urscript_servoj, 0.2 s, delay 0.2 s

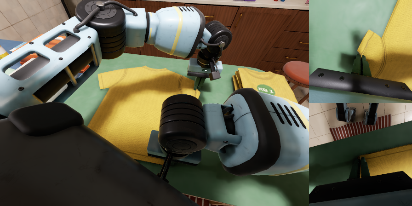R joints 117 2 -90 117 86 -93 95, 309 55 15, 0 0 -100, -34 94 0, 6. L joints 129 14 -107 65 -77 79 -110, 628 91 15, 1 -1 -100, -35 94 -1, 3. Torso joints 327. Base. Head 32 52. Camera 203 39 401, 52 33 -79, 53 -85 0
servoj([2.0494, 0.0411, -1.5623, 2.0427, 1.4984, -1.6173, 1.6506]) # right
rq_move(242) # right
servoj([2.2599, 0.2400, -1.8608, 1.1355, -1.3516, 1.3772, -1.9240]) # left
rq_move(248) # left
set_torso([0.327])
set_base([0.000, 0.000, 0.0000])
set_head([0.5590, 0.9062])

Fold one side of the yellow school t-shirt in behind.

servoj([2.0715, 0.0194, -1.5453, 2.0288, 1.5297, -1.6449, 1.6584]) # right
rq_move(238) # right
servoj([2.3160, 0.2938, -1.8502, 1.1920, -1.3041, 1.3697, -1.9292]) # left
rq_move(253) # left
set_torso([0.326])
set_base([0.000, 0.000, 0.0002])
set_head([0.5567, 0.9062])
